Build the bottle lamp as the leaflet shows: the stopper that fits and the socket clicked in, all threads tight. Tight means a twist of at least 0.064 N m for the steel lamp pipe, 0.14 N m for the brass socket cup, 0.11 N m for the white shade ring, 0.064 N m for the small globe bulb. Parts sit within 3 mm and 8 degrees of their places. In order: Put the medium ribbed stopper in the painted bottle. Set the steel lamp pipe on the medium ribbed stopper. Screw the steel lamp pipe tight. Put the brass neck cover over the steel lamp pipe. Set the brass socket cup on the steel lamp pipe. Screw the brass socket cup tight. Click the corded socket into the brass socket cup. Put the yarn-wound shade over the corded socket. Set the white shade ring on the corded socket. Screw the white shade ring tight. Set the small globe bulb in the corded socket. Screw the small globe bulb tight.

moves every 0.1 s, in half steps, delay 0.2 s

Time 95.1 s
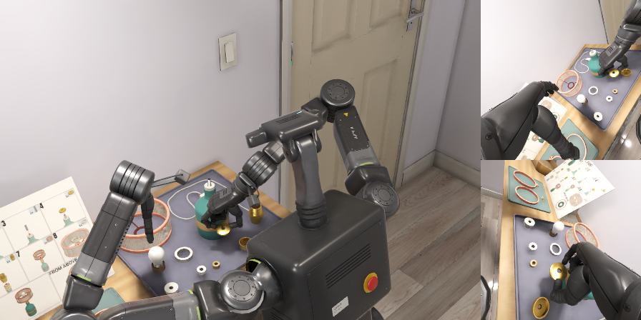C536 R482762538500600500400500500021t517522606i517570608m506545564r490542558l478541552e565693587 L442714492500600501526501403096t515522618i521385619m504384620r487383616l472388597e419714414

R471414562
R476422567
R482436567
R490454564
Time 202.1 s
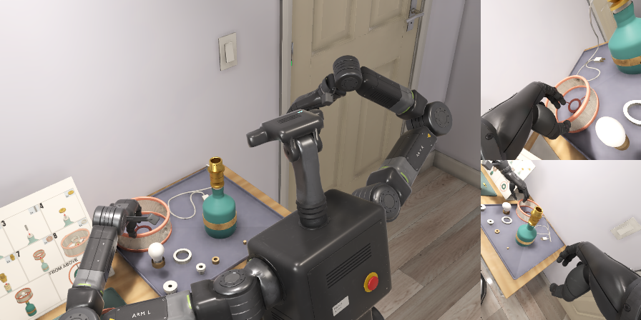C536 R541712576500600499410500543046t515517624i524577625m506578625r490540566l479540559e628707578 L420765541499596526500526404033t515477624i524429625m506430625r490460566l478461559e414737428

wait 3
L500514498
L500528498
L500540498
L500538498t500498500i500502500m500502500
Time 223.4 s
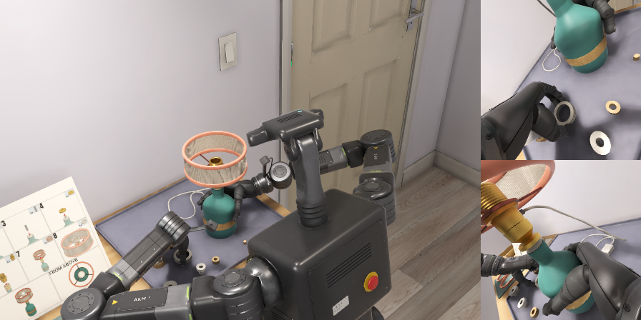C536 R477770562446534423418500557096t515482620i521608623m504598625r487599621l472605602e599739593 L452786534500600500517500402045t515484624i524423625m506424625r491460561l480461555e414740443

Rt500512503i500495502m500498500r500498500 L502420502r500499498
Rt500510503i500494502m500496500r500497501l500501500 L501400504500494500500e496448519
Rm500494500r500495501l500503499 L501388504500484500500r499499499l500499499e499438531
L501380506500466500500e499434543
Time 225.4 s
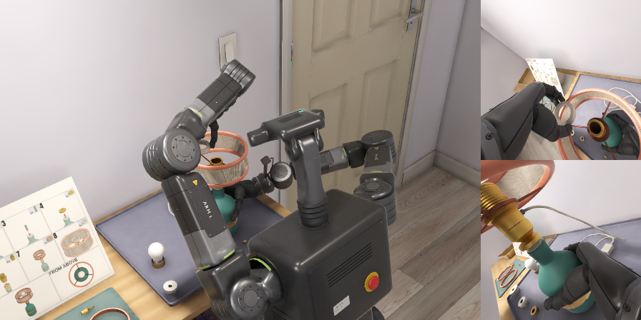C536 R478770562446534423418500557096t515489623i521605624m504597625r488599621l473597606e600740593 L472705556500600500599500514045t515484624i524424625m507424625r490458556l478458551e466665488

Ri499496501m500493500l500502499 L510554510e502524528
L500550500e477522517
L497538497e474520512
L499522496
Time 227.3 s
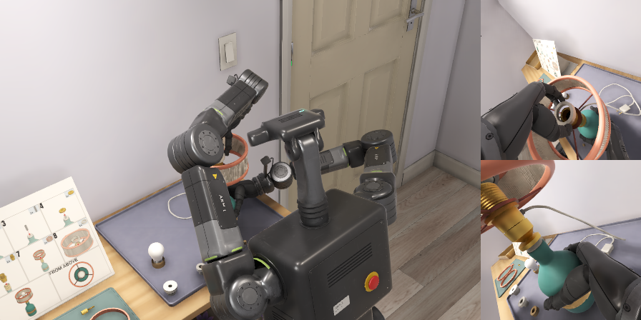C536 R478770562446534423418500557096t515489623i520604624m504597625r488599622l473597606e599739593 L479719563500600500594500534045t515484624i524424625m507424625r490458556l478458551e473672499

L500508498
L500508498
L499510496
Rt499504501i501498501m500493501 L499512496e494510508
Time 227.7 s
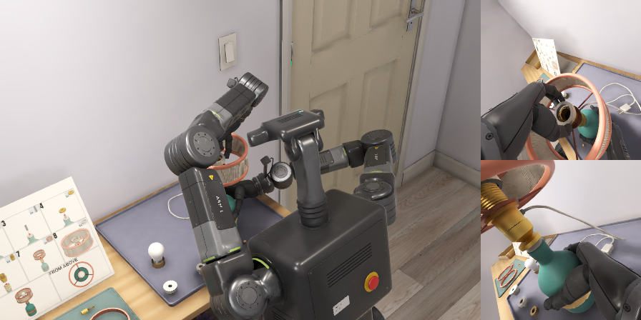C536 R478770562446534423418500557096t515489623i520604624m504597625r488599622l473597606e599739593 L479721563500600500594500534045t515484624i524424625m507424625r490458556l478458551e471673499

L499512496e492512508
L500510498e494512508
L500506498
L499504496
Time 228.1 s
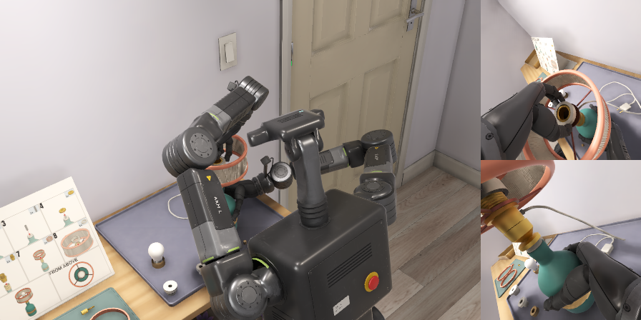C536 R478770562446534423418500557096t515488622i521605624m504597626r488599622l473597606e599739593 L479724563500600500594500534045t515484624i524424625m507424625r490458556l478458551e469675500

L499504496
hold
hold
R499498496500500500500 L499498496
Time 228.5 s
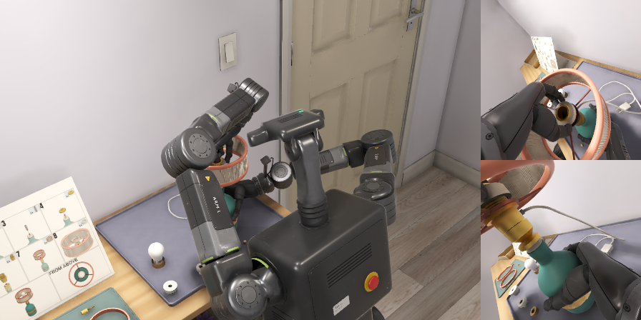C536 R478770562446534423418500557096t515488622i521605624m504597626r488599622l473597606e599739593 L479725563500600500594500534045t515484624i524424625m507425625r490458556l478458551e469675500

hold
hold
hold
Ri499496501m500494500r500497500
hold
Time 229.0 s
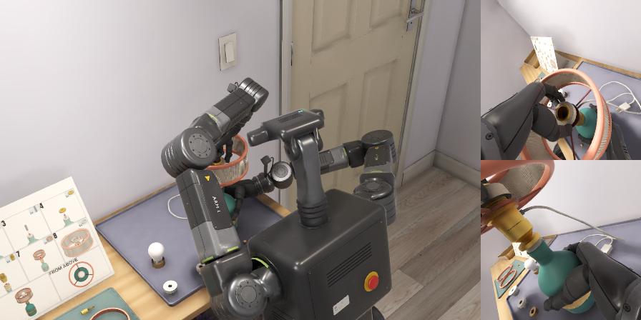C536 R478769562446534423418499557096t515488622i521605624m504597626r488599622l473597606e600739593 L479725563500600500594500534045t516484624i524424625m507425625r490458556l478458551e469675500

L499498494500510500500
L497498495500550500500e460504484
L497498495500592500500e436494459
Rr500495501 L497498495500618500500
L499498494500624500500e416498435
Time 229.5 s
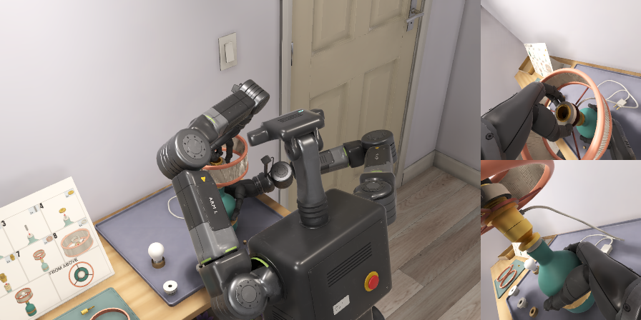C536 R478769563446534423418499557096t515488623i521604624m504597626r487599621l473597606e600739593 L479725563500600500599500515045t516484624i524424625m507425625r490458556l478458551e466675499

L499500496500626500500t498485497i499507499
L499500496500626500500
L499500496500626500500
L499500496500624500500
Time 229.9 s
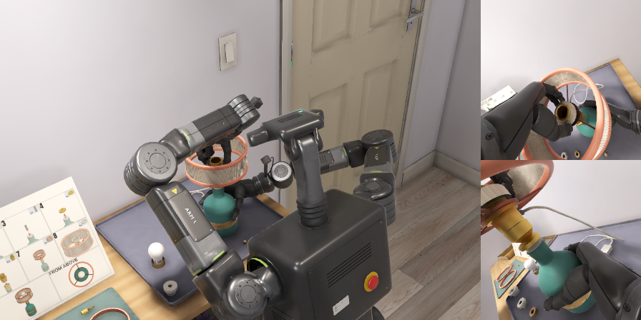C536 R478769562446534423418499558096t515488623i521604624m504597626r487599622l473597606e600739593 L479725563500600500578500437045t516484624i524423625m507424625r490458556l478458551e449675487

L498500498502622500500
L498500498502620500500
L498498498500620498500
L500498498500616498500e476596530
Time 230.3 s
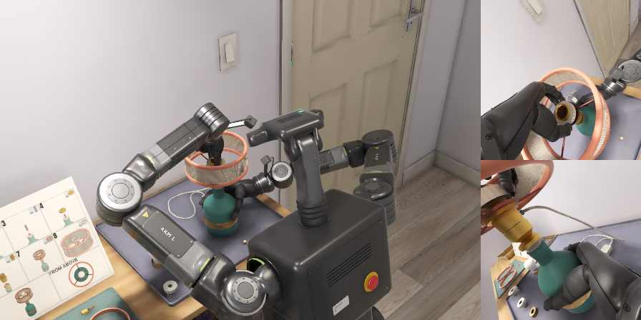C536 R478769562446534423418499558096t515488623i521604624m504597626r487599622l473597606e600739593 L478725563499600500507500400045t515483624i524423625m507424625r490458556l478458551e432688478

L498500498500594498500
L499500496502566500500
L499498496500546500500
L499498496500542500500
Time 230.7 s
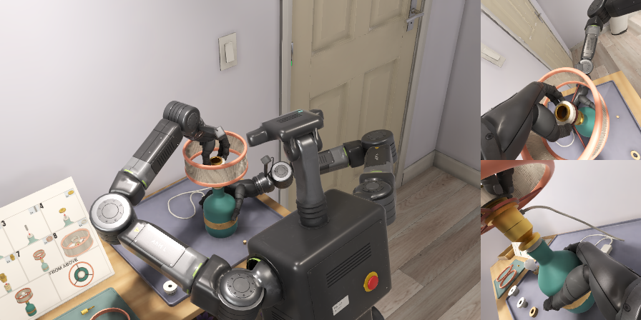C536 R478769562446534423418499558096t516488623i521604624m504597626r487599622l473597606e600739593 L478725563500600500438500421045t515483624i524423625m507424625r490458556l478458551e426707483

L497498497498542500500
L497498497498542500500
L499500496498564500500e528508541
L500500498500592502500e549498563
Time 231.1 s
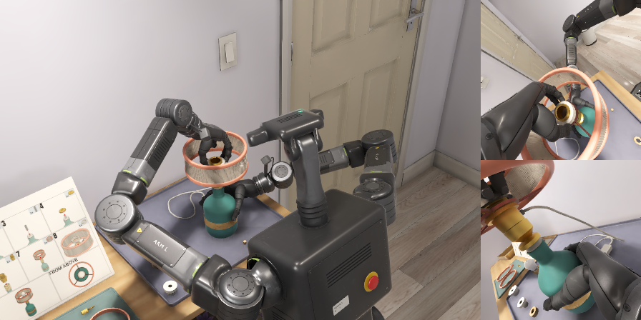C536 R478769562446534423418499558096t516488623i521604624m504597626r487599622l473597606e600739593 L479725563500600500421500439045t515483624i524423625m507424625r490458556l478458551e428709486

L500500500500590500500t501486498m499508498
L502498498500570500500
L499498496500548500500
L499498496500542502500e535482527
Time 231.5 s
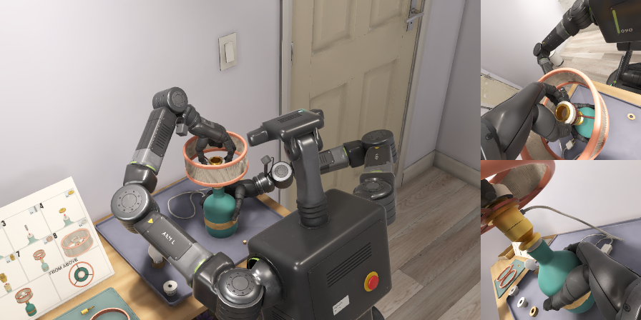C536 R478770562446534423418499557096t516488623i521604624m504597626r487598622l473597606e600739593 L479725564501600500401501488045t515483624i524423625m506424625r490458556l478458551e435710496

L500498498500540502500e536474525
L500498498500538502500t501488499i500507500m500507499
L499498496500526502500t500495500i500503500m500503500
L499500496500508502500t499500500i500499500m500499500
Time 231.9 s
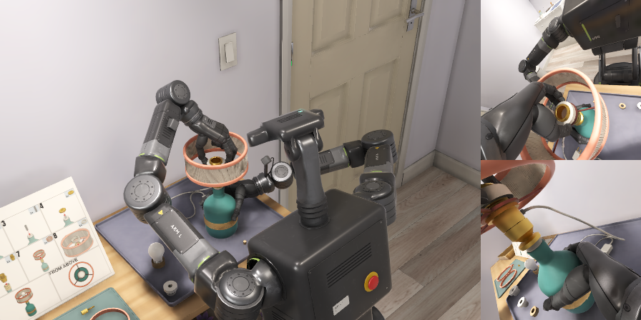C536 R478769562446534423418499557096t516488623i521604624m504597626r487598622l473597606e600739593 L479725564500600500401500517045t515483624i524423625m506424625r490458556l478458551e442708502

Lt500501500
Rt497506501r500497501 L498500498t500502500i500498500m500498500
Lt500502500i500498500m500498500
L500498498t500505500i500496500m500495500
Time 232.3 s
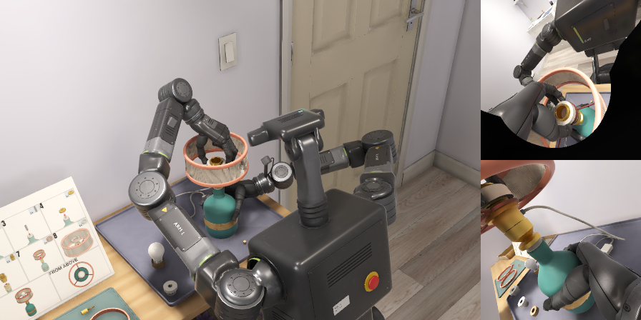C536 R478770562446534423418499557096t516488622i521604624m504597626r487598622l473597606e600739593 L479725563500600500403500524049t515485624i524421625m506422625r490458556l478458551e444707504

Li499495500m500495500r500502503l500501501
Rr501498500 Lr500502506l501502505
L499498496500486500500i500499500m501499500l500501504
L500498498500448500500i500501500l500501503e456502461
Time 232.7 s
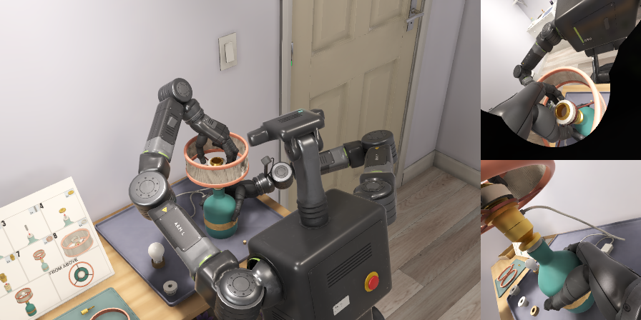C536 R478770562446534423418499557096t515489623i521604624m504597626r487599622l473597606e600739593 L479726564499600500403499523058t515489624i524416626m506416626r490459558l478459552e445707504

L499498496500410500500r500500502l501502503
L497498495502390498500r500500502e424490419
L499496496502388498500r500500502l501501502
L501496496502386500500r500500502l500500501
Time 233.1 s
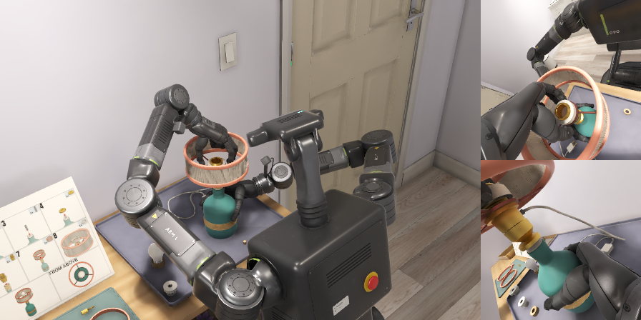C536 R478770562446534423418499557096t515489623i521604624m505597626r488599622l473597606e600739593 L479726564499600499401499484059t515490624i524416626m507416626r490460563l479462557e437707498

Rt500505501m500494500r499497501 L501500496502384500500r500500502e469452427
L501498496502386500500l500499501
L499498496502388498500
L502496498502386498500l500499501e531414473
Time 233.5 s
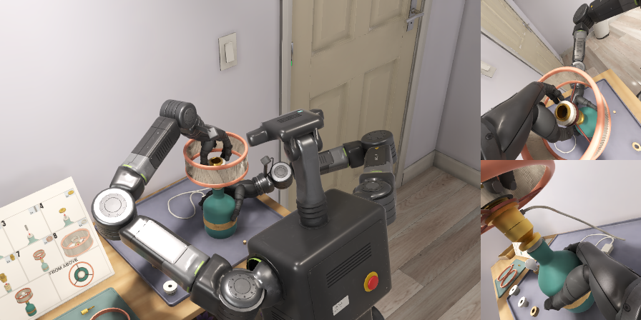C536 R478770562446534423418499557096t515489623i521604624m504598626r487599622l473597606e600740592 L479726563499600500441499420059t515490624i524416626m507416626r490460565l479462558e428701482

L502496498502386500500
L502498498500386500500
Rr500498500 L499498496500384500500e578424528
L499498496500384500500
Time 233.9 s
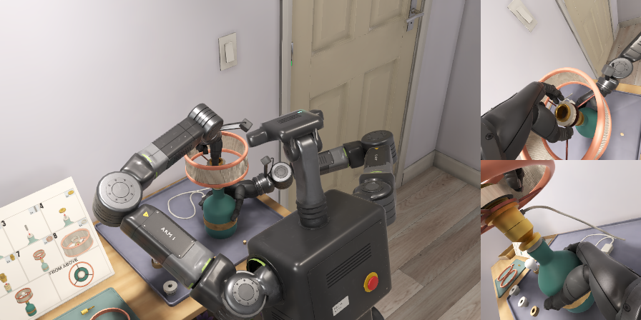C536 R478770562446534423418499557096t515489623i521604624m504597626r487599622l473597606e600740593 L479726563500600500513500401059t515490624i524416626m507416626r490460566l479461559e432685475

L499496496502384500500
L502498498500384500500e597466560
L499500496500386500500t500496500i500503500m500504500
L501498496500386500500t500495500i500504500m500505500e578510573
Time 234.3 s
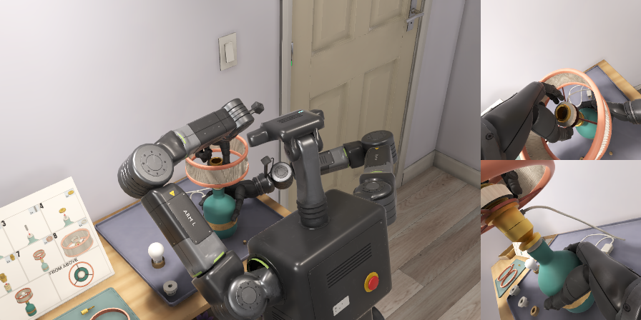C536 R478770562446534423418499557096t515489623i521604624m504597626r487599622l473597606e600740593 L478726563500600500579500438059t515490624i524416626m507416626r490460566l479461559e448673482

L501498496500400500500t500495500i500505500m500505500e545540574
L502500498500442500500t500501500i500505500m500506500
L499502496498484498500t501501500i500505500m500506500
L499498496500506498500i500505500m500506500
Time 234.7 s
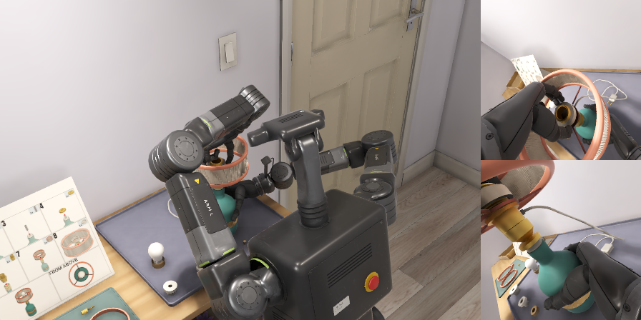C536 R478770562446534423418499557096t515489623i521604624m504597626r487599622l473597606e600740593 L479725563500600500600500505051t514487624i523421626m507421626r490460566l479461559e462673495

L499498496500524500500i500505500m500501500
L500498498500560500500t500498500i500501500m500502499e464490467
L502498498500596500500t500492499i500503499m500504498r500500499l500500499
L503498497500616498500t500487499i499506499m500507498r500500497l500500497
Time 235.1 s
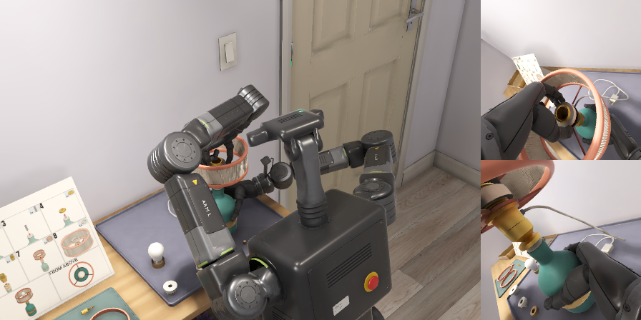C536 R478770562446534423418499557096t515490623i521604624m504598626r487599622l473597606e600740593 L478726563500600500600500497048t515488624i524425626m507425626r490460566l479461559e461675496

L502500498500620500500t500486499i499508499m500509498l501500497
L502498498500620500500r500500497
L503498497502622500500i499509499r500500497l501499498
L503500495500622498500i499509498l500500498
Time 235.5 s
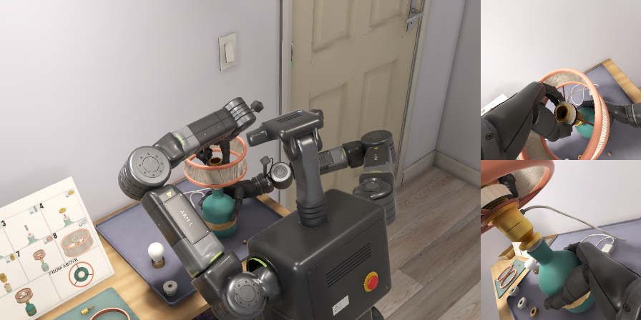C536 R477770562446534423418499557096t515490623i521605624m504598626r487600622l473597606e600740593 L478726563499600500570500429045t515485624i524424626m507425625r490460563l479461557e446677486

L501500496500618498500r500500497l500500498e435578474
Ri500495502m499493500r501496501l499502499 L501500496500616498500t501488498l500500498
L501500496500616498500r500499497l500499498
L499500496500616498500
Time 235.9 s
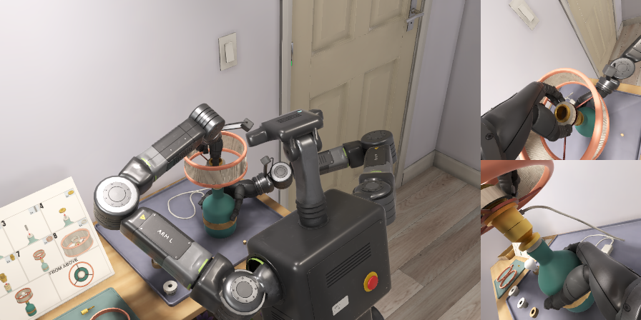C536 R478769562446534423418499558096t515490623i521605624m505598626r487600622l473597606e600740593 L479726563499600500496500400045t515485625i524425625m507425626r490460560l479460554e431690478

L499500496500616498500e505564550
Ri499492502r500498500l500502499 L501500496498616498500r499499499l500499498
L501500496500612498500t501491499i500506499m500506498l500499499
L501500496500574498500t500497500i500502500m500502500r500500499l500500501
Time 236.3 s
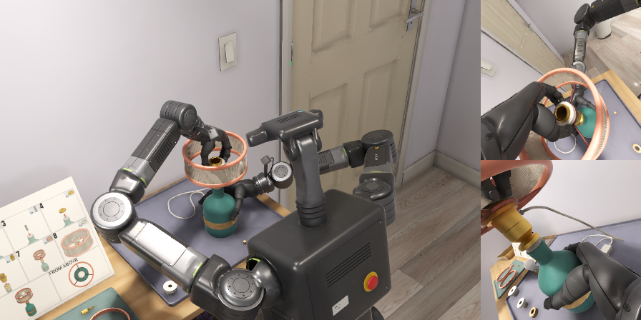C536 R478769562446534423418499558096t516490623i521607624m504598626r488599622l473597606e600739593 L479726563499600500427500431045t515485624i524425625m506425625r490459558l479459552e427705483

Ri500496501r500497501l499500500 L499500496500530500500t500501500i500499500m500499500r501501501l500501501
Li500498500m500498500
Rm500493500r500496501l500502499 Lt501501500i500498500m500498500
Lt500502500i500498500m500498500
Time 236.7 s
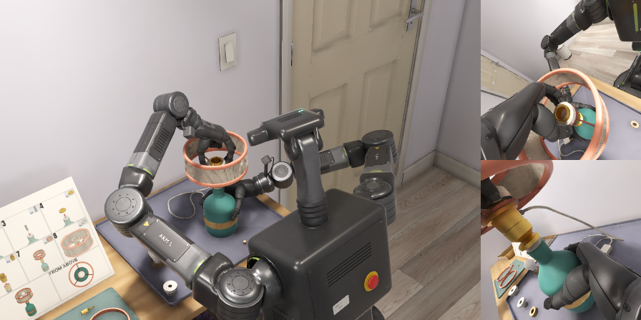C536 R478769563446534423418499557096t516490623i521604624m504598626r488600622l473597606e600739593 L479726563500600500405500467048t515487624i524424625m506424626r491459557l478459552e432710492

Lt500505500i500494500m500494500r500500501l501500501
Rr500498500l499500500 Lt500503500m500493500r499500503l501502503
Lm500494499r499501504l501501505
Lm500498500r500502503
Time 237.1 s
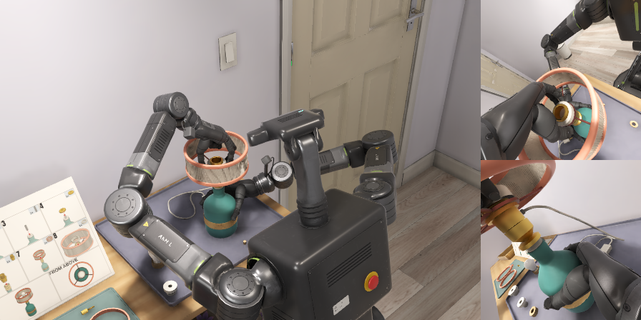C536 R478770563446534423418499557096t515490623i521604624m504598626r488600622l473598606e600739592 L479726563500600500406500467056t515490624i524419625m506418626r491460558l479460553e432710492

Rr500496501l500503499 Lm500501500r500500502l500500503
Lr500500502
Rr500497500l500501500 Ll500500502
Rr500498500l500501500 Lt500499500r500500502
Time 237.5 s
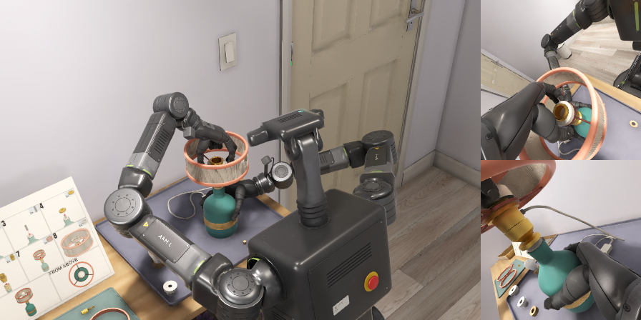C536 R478770562446534423418499557096t515490623i521604624m504598626r488600622l472598606e600740592 L479726563500600500406500467059t515491624i524417625m506415625r490461563l479461558e432710492

L499498496500470500500
Rr500497501l500499500 L499498496500426500500r500499501e467478446
Ri500497501l500501499 L497496497502394500500r500499501
Rl499506497 L497496497502382500500
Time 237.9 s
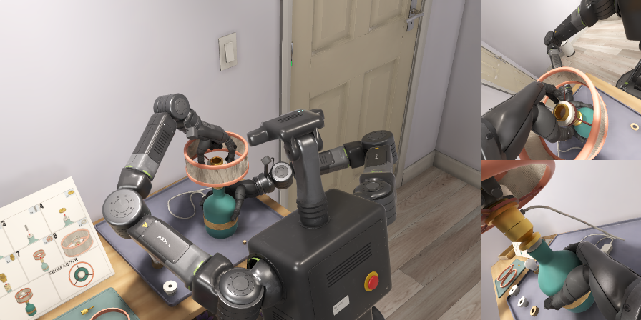C536 R478770562446534423418499557096t515490623i521604624m504598626r488600622l472599605e600740592 L479726563500600499410499455059t515490624i524417625m506416625r490461565l479461559e431710491

Rl499508496 L500498498502384500500e499430449
L502498500500384500500
Rr500498500l500501500 L502498500500382500500
L502498498502380500500
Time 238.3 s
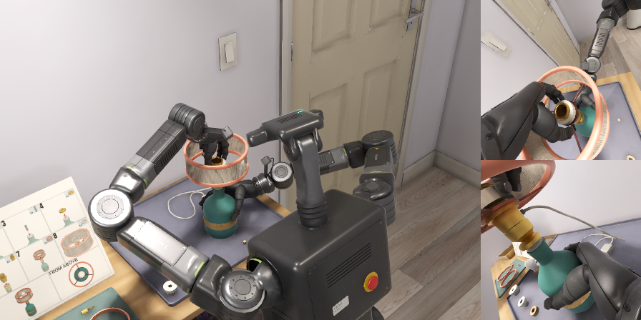C536 R478770562446534423418499557096t515490623i521604624m504598626r488600622l472605602e600740592 L479726563499600500467500405058t515490624i524417625m506416625r490460566l479461559e427699479

L500498498502378500500e570422527
L498496498502378500500
L498496498500378500500
L500498498500378500500e598460562
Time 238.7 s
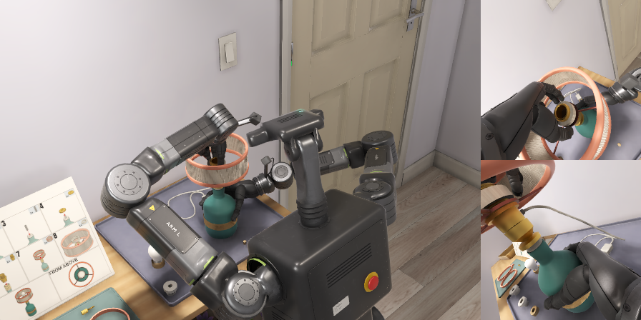C536 R478770562446534423418499557096t515490623i521604624m504598626r487600622l472605602e600740592 L479726563500600500546500411058t515490624i524417625m506416625r490460566l479461559e436683480

L502498498500376500500t500495500i500505500m500505500
L502498498500378500500e584508575
L502498498500400500500t500495500i500505500m500505500
Lt500501500i500505500m500505500
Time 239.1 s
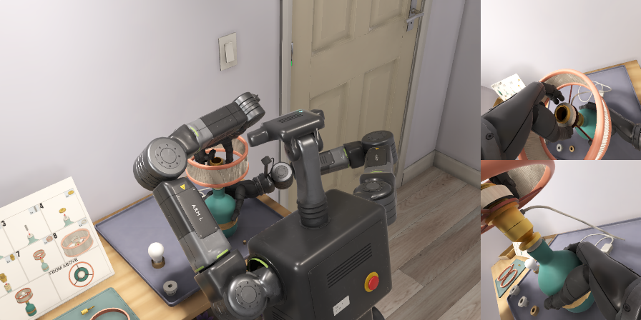C536 R478770562446534423418499557096t515490623i521604624m504598626r487600622l472605602e600740593 L479726563500600500597501474054t515488624i524420625m506419625r490460566l479461559e454675491

L499500496500488498500i500505500m500505500
L499500494500508498500i500505500m500505500
L499500496500530498500t501499500i499500500m500501500
L500500498500570500500t501493500i499502500m500502499e459490464
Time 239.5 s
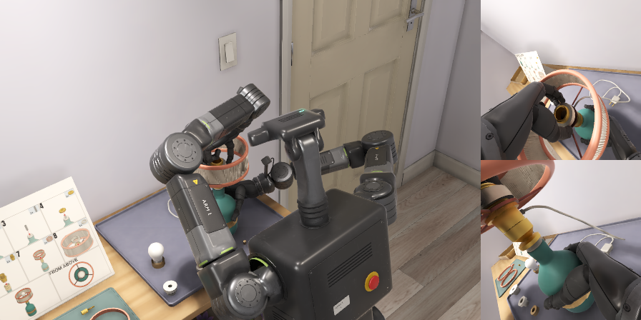C536 R478770562446534423418499557096t515490623i521604624m504598626r488600622l472605602e600740593 L479726563500600500600500506049t515489624i524425625m506424626r490460566l479461559e462677499

L502498498500602500500t501488499i499505499m500505498r500500497l500500497
L502496498500618500500t501485498i500507499m500507498l501500497
L500498498500620500500r500500497
L500498498500622500500t500485498i499509499m500509498r500500497l501499498
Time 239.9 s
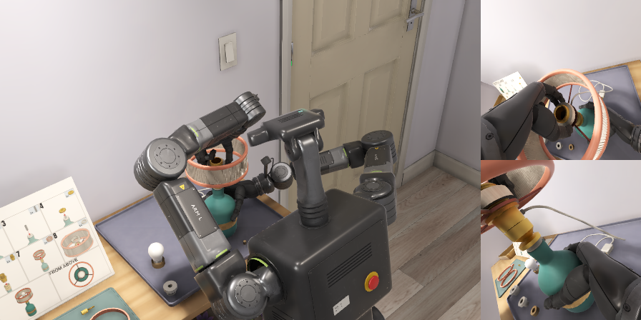C536 R478770562446534423418499557096t515490623i521604624m504598626r488600622l472605602e600740593 L479726563500600500586500449046t516486624i524425625m506425625r490460563l479461557e449677489

L500498498500620500500l500500498
L500498498500620498500r500500497l500500498
L499498496500618498500m500508498r500500497l500500498e441574474
L497498497500618498500
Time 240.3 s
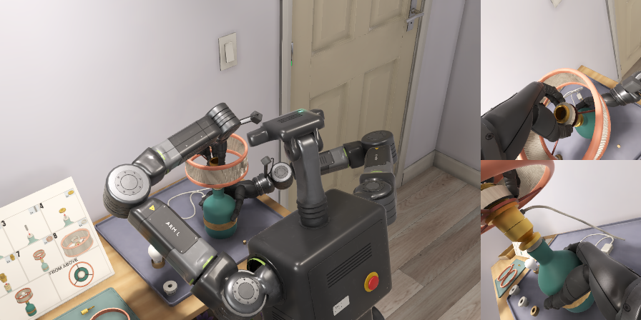C536 R478770562446534423418499557096t515490623i521604624m504598626r488600622l472605602e600740592 L479726564499600500532500405045t516486624i524426626m506426625r491460561l479461555e436686482

L497498497500614500500t499485498r499499498l500499498
L498498498500614498500
L499498496500616498500
L500498498500618498500r500499499l500499499
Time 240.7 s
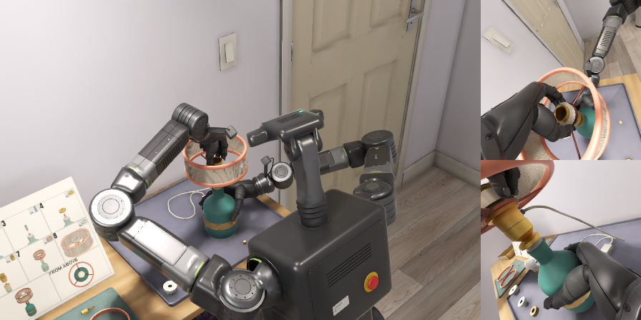C536 R478770562446534423418499557096t516490623i521604624m504598626r488600622l472605602e600740593 L479726564499600500455500411045t516486624i524426626m506426625r490459558l479460553e427700480

L499498496500608498500t499490499i499505499m500505499e540528567
L501500496498564498500t500498500i500501500m500501500r500501500l500501500
Lt500501500i500499500m500499500r500501501l500501501
L499498496t500501500i500499500m500499500
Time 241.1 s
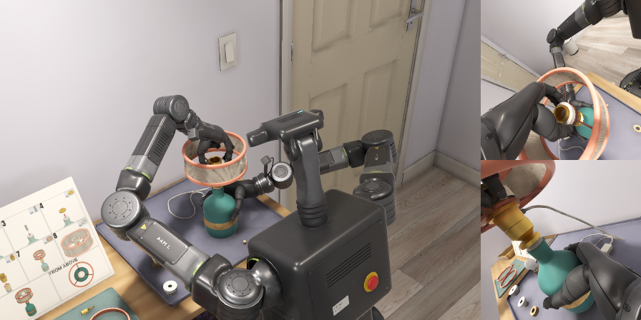C536 R478770562446534423418500557096t517490623i521605624m504598626r487600622l472605602e600739593 L479726564500600501407501463046t516486624i524426626m506425626r490458557l478459552e430710491

Lt499502500i500498500m500498500
Lt500503500i500498500m500498500
Lt500506500i500492500m500493500r500500502l501500501
Lt499503500i499491500r500500504
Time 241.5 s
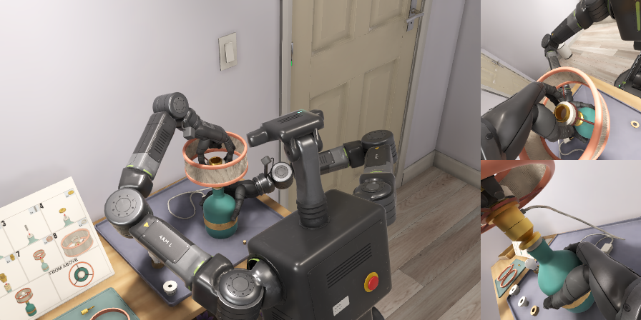C536 R478770562446534423418500557096t516490623i521605624m504598626r487600622l472605602e600739593 L479726564500600500406500467050t516488625i524423626m506423626r490460558l478460553e432710493

Lt499500500i499495500r500501504l501502503
Ll501502503
Li500501500r500500502l501502503
L499498496500496500500r500500502l500500502
